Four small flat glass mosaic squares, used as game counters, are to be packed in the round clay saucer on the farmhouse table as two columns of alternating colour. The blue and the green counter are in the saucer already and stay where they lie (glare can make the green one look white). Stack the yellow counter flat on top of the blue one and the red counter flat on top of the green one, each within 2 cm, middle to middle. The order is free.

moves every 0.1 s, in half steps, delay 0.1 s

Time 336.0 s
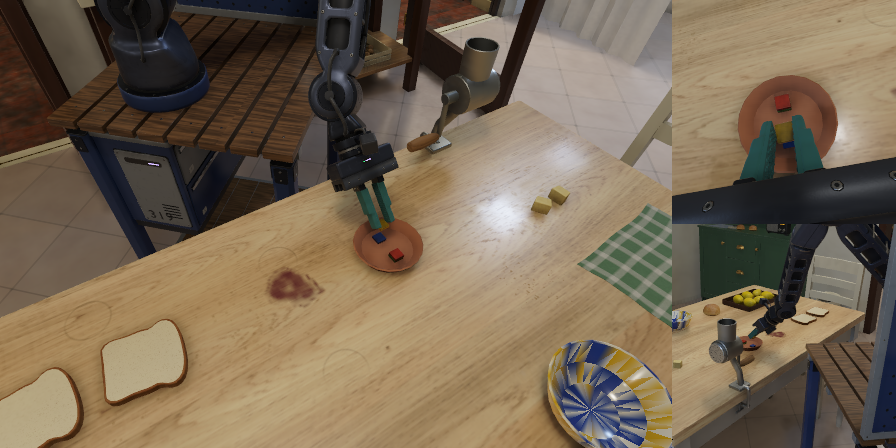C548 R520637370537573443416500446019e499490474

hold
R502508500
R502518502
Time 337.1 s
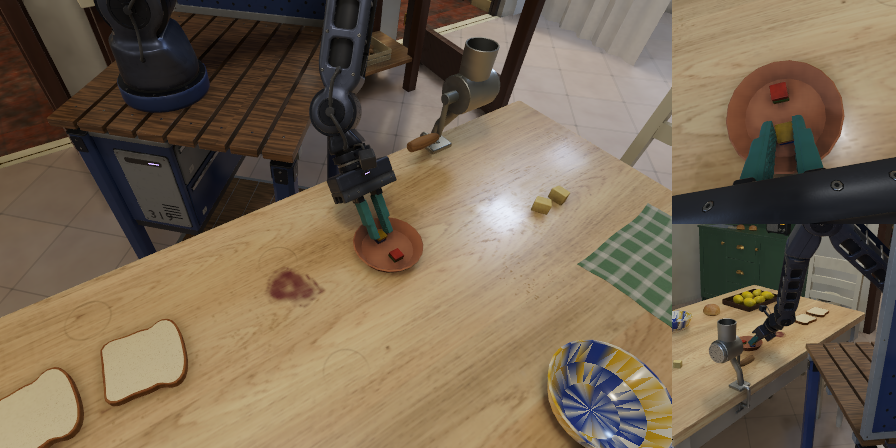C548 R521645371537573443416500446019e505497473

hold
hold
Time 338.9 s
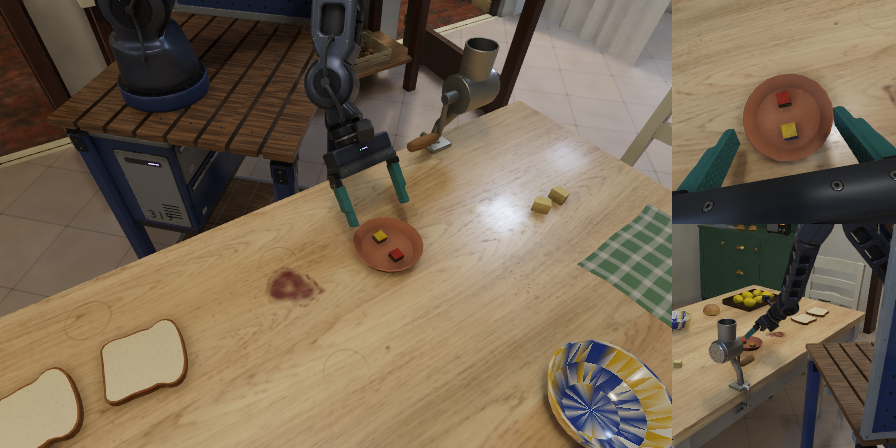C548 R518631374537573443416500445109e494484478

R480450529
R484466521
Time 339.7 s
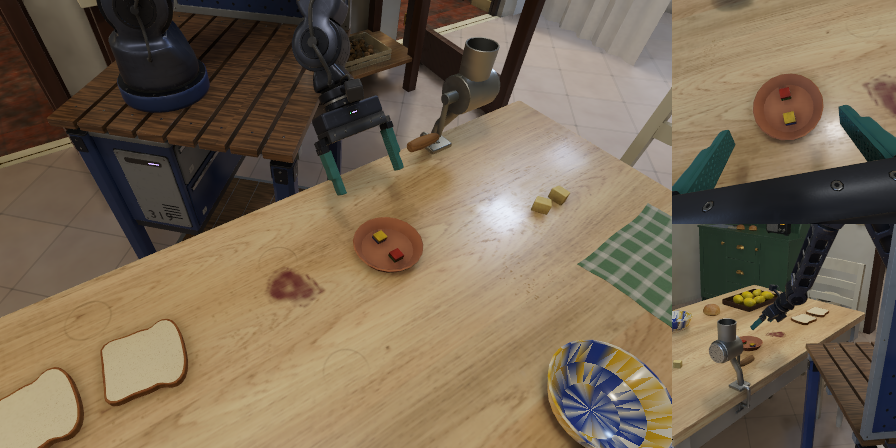C548 R514620380537573443416500445110e482474484

hold
hold
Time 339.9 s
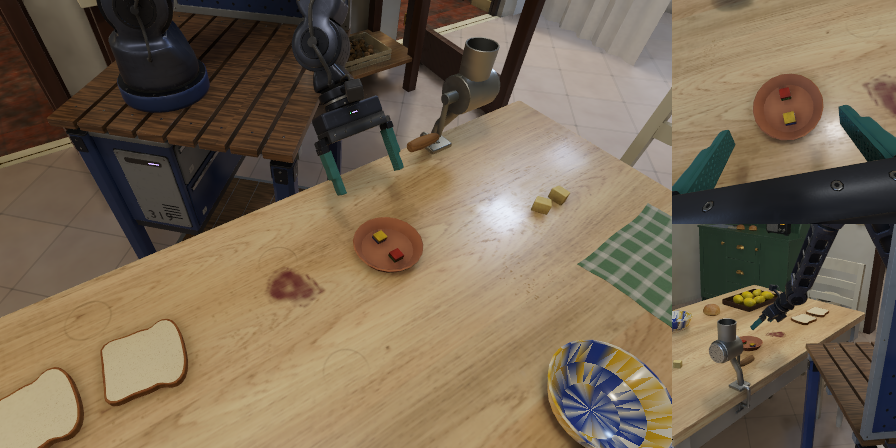C548 R514620380537573443416500445110e482474484

hold
hold
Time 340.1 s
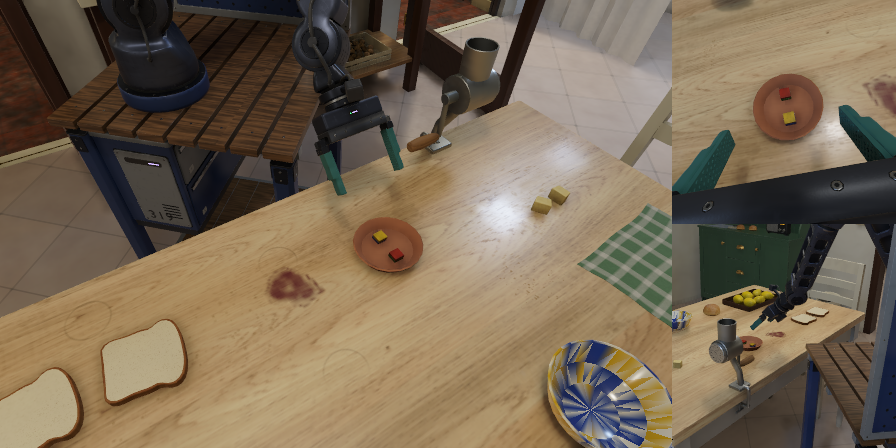C548 R514620380537573443416500445110e482474484

hold
hold
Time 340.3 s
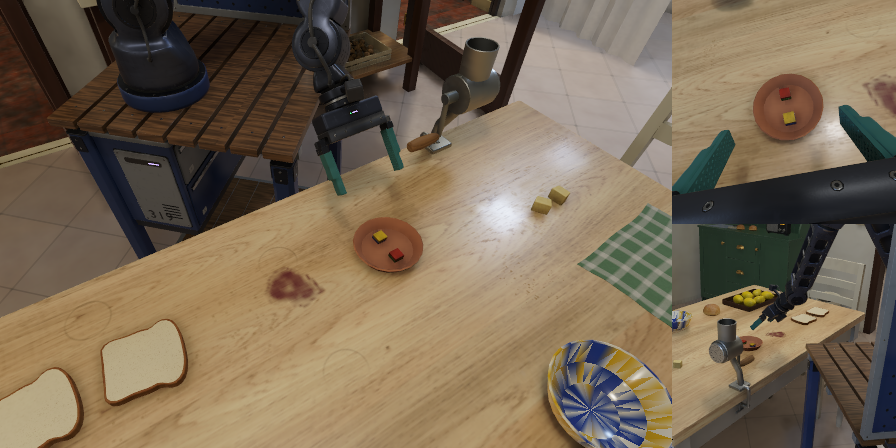C548 R514620380537573443416500445110e482474484

done
